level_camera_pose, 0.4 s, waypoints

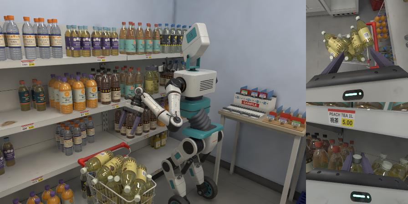R -40 269 2022, -89 8 45, 46 0 89, 30. L -158 567 1293, -32 89 -32, -75 -3 66, 106. Base. Camera 1423, 1 28 96, 100 -3 0
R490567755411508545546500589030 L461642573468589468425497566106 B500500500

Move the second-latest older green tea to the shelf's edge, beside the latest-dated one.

R515567758402508518518500598000 L461642573468589468425496566106
